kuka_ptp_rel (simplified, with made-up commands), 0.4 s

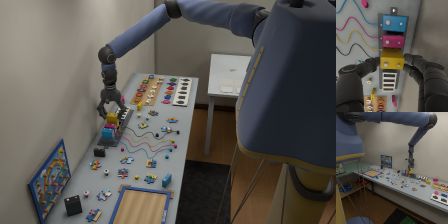R joints 89 42 -116 89 -64 -4 135, 801 -350 920, 5 -6 -100, 100 3 4, 55, tips 0 -39 176, 15 39 178, -15 38 178. Torso joints 883. Base. Camera 265 1012 1842, 14 -84 -53, -99 -17 1

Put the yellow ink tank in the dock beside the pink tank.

PTP_REL {A1 -0.85, A2 -0.27, A3 0.07, A4 -0.81, A5 0.52, A6 0.00, A7 -0.46}
GRIP(39.9)
